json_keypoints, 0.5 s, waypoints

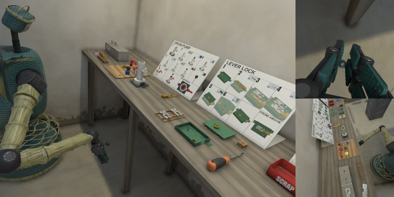R 372 -641 284, 29 -26 -92, -67 -74 0, 14. Camera -170 -1532 1348, 63 63 -45, 75 -65 13
{"arm": {"points": [337.5, -609.8, 394.3, 383.3, -628.1, 283.5, 360.3, -653.5, 283.5]}}

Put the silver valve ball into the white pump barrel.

{"arm": {"points": [297.1, -662.5, 582.5, 342.0, -686.6, 472.9, 322.1, -707.0, 472.9]}}
